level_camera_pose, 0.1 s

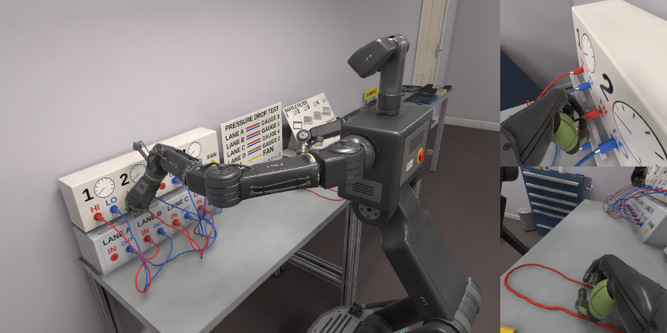R 212 717 1336, 32 89 -32, -71 0 -70, 4, tips 17 33 107, 18 61 108, 6 43 74, -10 40 66, -22 39 59. L -402 567 969, -20 86 47, 63 -26 73, 0, tips 16 -39 105, 19 -55 108, 7 -45 62, -10 -43 56, -22 -42 51. Base. Camera 738, -3 42 91, 100 6 0
R553679584532589468429500430004t500500500i500500500m500500500r500500500l500500500 L399642492480586547563474573000t500500500i500500500m500500500r500500500l500500500 B500500500

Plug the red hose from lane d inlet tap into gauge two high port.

L398641494480585548563474573000t502489494i503512492
